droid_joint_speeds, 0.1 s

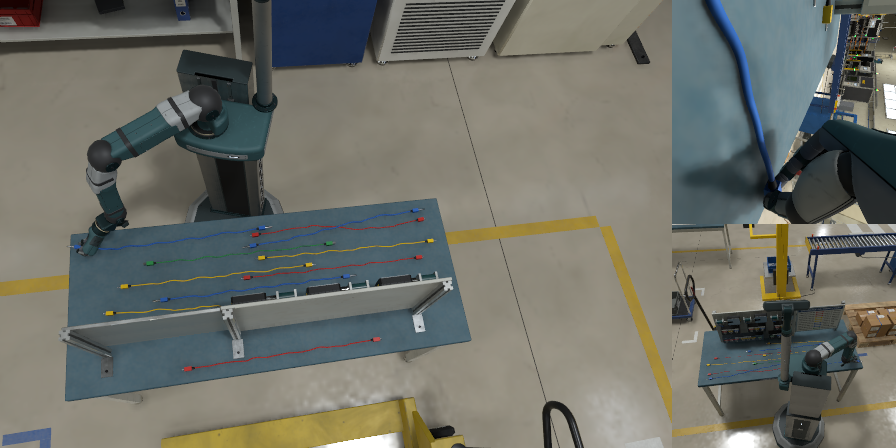R joints 47 87 87 -50 -67, 451 -450 899, -4 -77 -64, 100 2 -8, 1, tips 15 36 124, 16 58 125, 7 45 62. Torso joints 936. Base. Camera 970 397 2802, -38 5 -92, -13 98 11

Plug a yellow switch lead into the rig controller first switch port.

[-0.01, 0.02, -0.04, 0.05, 0.00, 1.00, -0.011, -0.077, 0.050, -0.020, 0.069, 0.060, 0.000, 0.000, 0.000, 0.000, 0.000, 0.000, 0.00]
